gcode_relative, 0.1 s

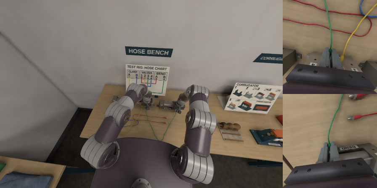R 512 -281 54, 0 1 -100, -1 100 1, 10. L 513 16 54, -2 0 -100, 0 100 0, 10. Base. Camera 20 7 900, 62 7 -78, 12 -99 0

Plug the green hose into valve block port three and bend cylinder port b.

T1 G91 G1 X3.7 Y0.3 Z-0.7 A0.0 B0.0 C0.0 S0.0
T2 G91 G1 X5.0 Y-0.2 Z0.2 A0.0 B0.0 C0.0 S0.0
